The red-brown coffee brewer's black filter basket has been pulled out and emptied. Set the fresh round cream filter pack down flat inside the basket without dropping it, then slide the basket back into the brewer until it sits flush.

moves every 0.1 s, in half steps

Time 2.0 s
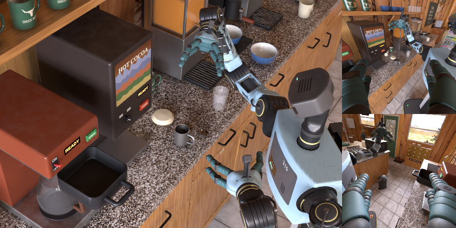C542 R533744587483525405402485514112t519434631i519566631m481566631r481434631e577798644 L549738476490530595599499511111t519566631i519434631m481434631r481566631e582791407

R504500499 L504500499
R503506503503504501500
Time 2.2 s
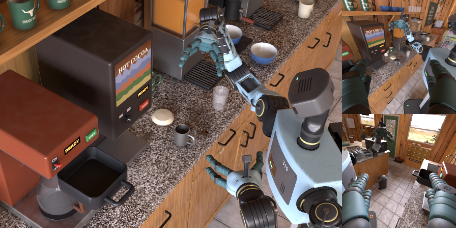C542 R533744587483525405402485514112t519434631i519566631m481566631r481434631e577798644 L549738476490530595599499511111t519566631i519434631m481434631r481566631e582791407

R504516511507508506500
R504532522513514512500
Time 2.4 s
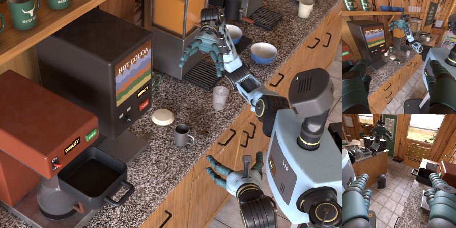C542 R533745588480527406403484516112t519434631i519566631m481566631r481434631e577799644 L549738476490530595599499511111t519566631i519434631m481434631r481566631e582791407

R507550534521522515500
R508568542527528520500
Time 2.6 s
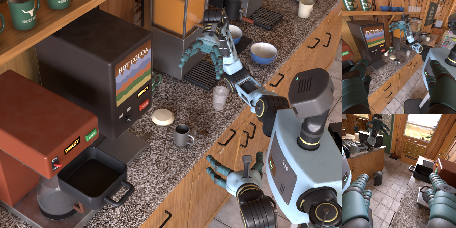C542 R533749591474530408405478520112t519434631i519566631m481566631r481434631e577802643 L549738476490530595599499511111t519566631i519434631m481434631r481566631e582791407

R507582546530532521500
R507594546530534523500e514580471
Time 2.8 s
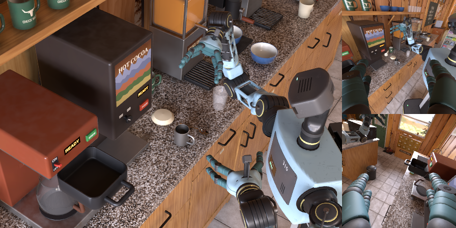C542 R533755595464535414408471526112t519434631i519566631m481566631r481434631e577807641 L549738476490530595599499511111t519566631i519434631m481434631r481566631e582791407

R506606547531536520500e540582471
R503616546533536517500e569584473
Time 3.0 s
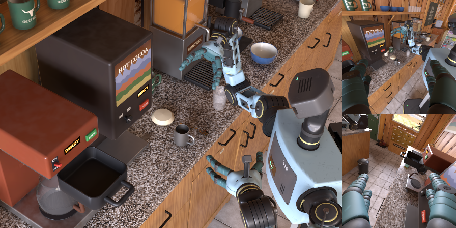C542 R533764599454539420413463533112t519434631i519566631m481566631r481434631e579814639 L549738476490530595599499511111t519566631i519434631m481434631r481566631e582791407

R501626547534538515500e598582470
R497632548533536513500e620576466
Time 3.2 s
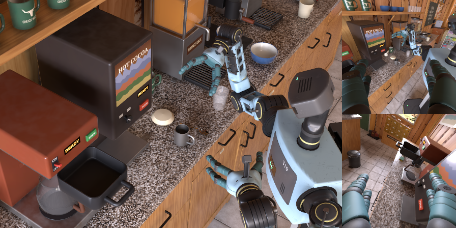C542 R533774602444543429418457538112t519434631i519566631m481566631r481434631e585821636 L549738476490530595599499511111t519566631i519434631m481434631r481566631e582791407

R492634550531536509500e630566460
R485632555532534505500e617558452
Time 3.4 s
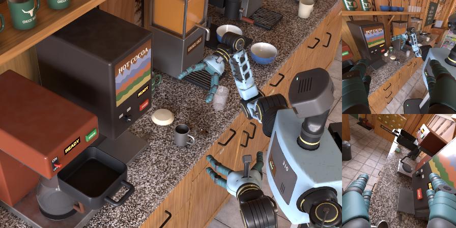C542 R531784606437546438423451542112t519434631i519566631m481566631r481434631e595827633 L549738476490530595599499511111t519566631i519434631m481434631r481566631e582791407

R479630562530532499500e594548450
R473626568529530493500
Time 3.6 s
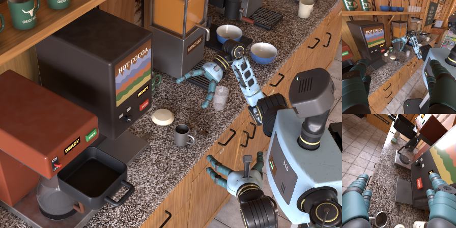C542 R529794611432551447427448544112t519434631i519566631m481566631r481434631e603831629 L549738476490530595599499511111t519566631i519434631m481434631r481566631e582791407

R468622573527528487500
R464618578525528482500
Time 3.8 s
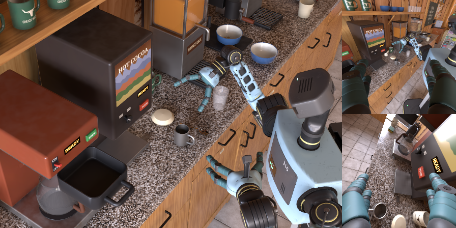C542 R527804617430556456429447546112t519434631i519566631m481566631r481434631e608833626 L549738476490530595599499511111t519566631i519434631m481434631r481566631e582791407

R460614584523526476500
R457610588521524470500
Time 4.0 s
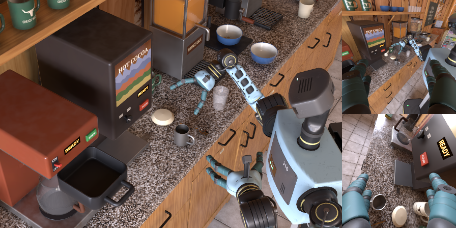C542 R523813624431563464429449548112t519434631i519566631m481566631r481434631e610834625 L549738476490530595599499511111t519566631i519434631m481434631r481566631e582791407

R453608589520524464500
R451604588519522460500
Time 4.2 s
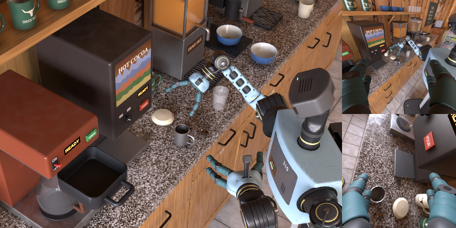C542 R520821631435571471427453549112t519434631i519566631m481566631r481434631e611832627 L549738476490530595599499511111t519566631i519434631m481434631r481566631e582791407

R452598585519522456500
R453590583519520454500
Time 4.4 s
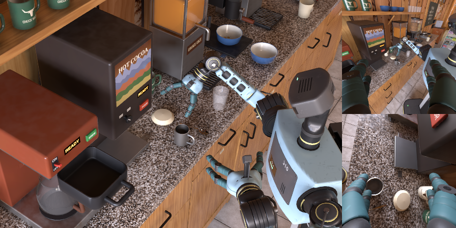C542 R516829638443579478424459551112t519434631i519566631m481566631r481434631e610829630 L549738476490530595599499511111t519566631i519434631m481434631r481566631e582791407

R455584578516520453500
R456578573516518453500
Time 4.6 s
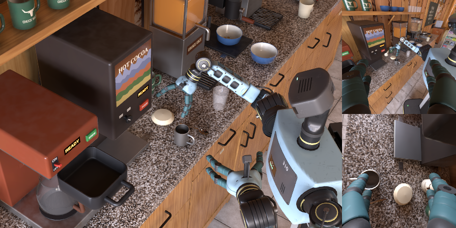C542 R513836644452586483422467553112t519434631i519566631m481566631r481434631e606824635 L549738476490530595599499511111t519566631i519434631m481434631r481566631e582791407

R458572568513518452500
R458568563513516452500
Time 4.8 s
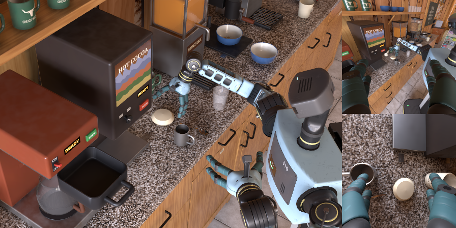C542 R510842649463592488420475555112t519434631i519566631m481566631r481434631e602819639 L549738476489530595599499511111t519566631i519434631m481434631r481566631e582791407

R459564561513516452500
R462558556514516454500
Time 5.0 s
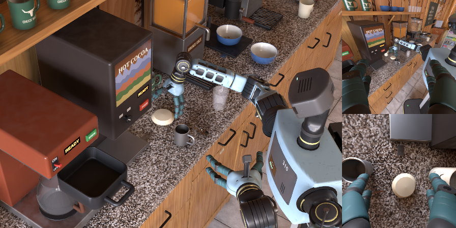C542 R506848653475596492420484557112t519434631i519566631m481566631r481434631e595813642 L549738476489530595599499511111t519566631i519434631m481434631r481566631e582791407

R466550550513514456500e404400524
R473542547511514461500e404404514
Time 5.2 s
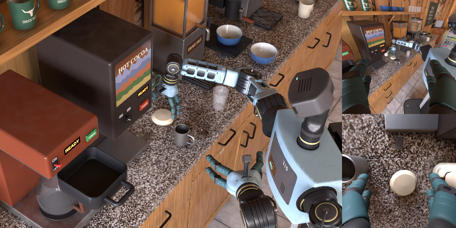C542 R504853656487599495420492559112t519434631i519566631m481566631r481434631e588806645 L549738476489530595599499511111t519566631i519434631m481434631r481566631e582791407

R481532544509512469500e415426501
R488520541510512477500e433452494
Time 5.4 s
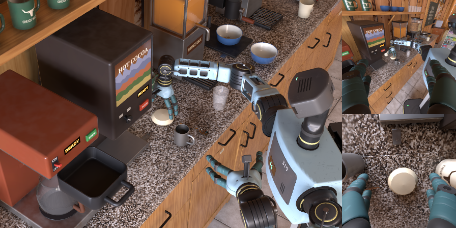C542 R502856659496600497421498561112t519434631i519566631m481566631r481434631e581799645 L549738476489530595599499511111t519566631i519434631m481434631r481566631e582791407

R495506532508508486500e457474493
Re477486496
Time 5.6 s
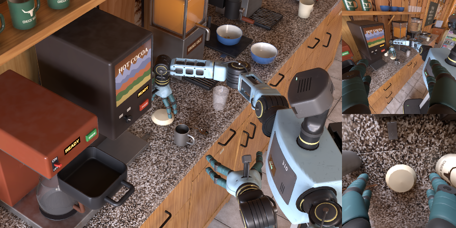C542 R502857662500600499422500563112t519434631i519566631m481566631r481434631e577797644 L549738476490530595599499511111t519566631i519434631m481434631r481566631e582791407

hold
hold
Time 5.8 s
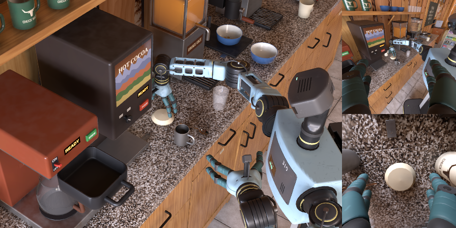C542 R502857663500600500422500563112t519434631i519566631m481566631r481434631e576796644 L549738476490530595599499511111t519566631i519434631m481434631r481566631e582791407

hold
hold
hold
